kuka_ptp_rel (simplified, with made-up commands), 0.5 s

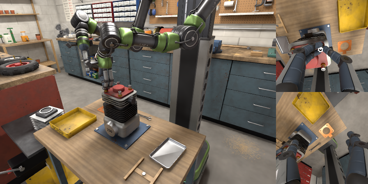R joints 22 15 107 41 -106 121, 535 -335 310, 0 0 -100, -59 -81 0, 126, tips 0 -75 146, 12 74 147, -12 74 147. L joints -30 34 68 37 -87 106, 586 -146 256, 8 -1 -100, -28 -96 -1, 0, tips 0 9 145, 12 -7 146, -12 -9 147. Torso joints 755. Base. Camera 1027 395 549, -70 -56 -44, -61 79 -4

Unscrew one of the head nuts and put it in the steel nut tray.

R: PTP_REL {A1 0.01, A2 -0.05, A3 0.10, A4 0.01, A5 -0.03, A6 0.02}
L: PTP_REL {A1 -3.58, A2 -3.25, A3 5.66, A4 -25.80, A5 14.30, A6 50.48}
L: GRIP(0.0)
